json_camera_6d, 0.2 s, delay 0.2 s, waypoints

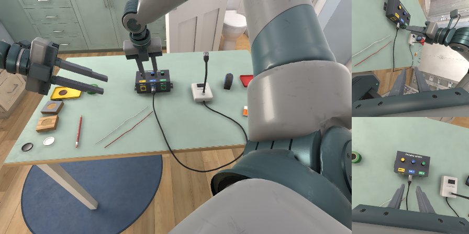R -110 -180 761, 4 45 89, 99 -11 2, 40. L -219 -96 524, 82 21 53, 45 -82 -37, 30. Camera 1397, 0 -67 -74
{"right": {"position": [-0.110, -0.180, 0.761], "rotation": [-0.110, -0.883, 0.456, 0.993, -0.115, 0.017], "gripper": 0.040}, "left": {"position": [-0.219, -0.096, 0.524], "rotation": [-0.358, -0.540, 0.762, 0.446, -0.815, -0.369], "gripper": 0.030}}

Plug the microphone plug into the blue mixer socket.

{"right": {"position": [-0.110, -0.186, 0.750], "rotation": [-0.108, -0.879, 0.465, 0.993, -0.114, 0.015], "gripper": 0.040}, "left": {"position": [-0.219, -0.096, 0.525], "rotation": [-0.356, -0.545, 0.759, 0.443, -0.814, -0.377], "gripper": 0.030}}
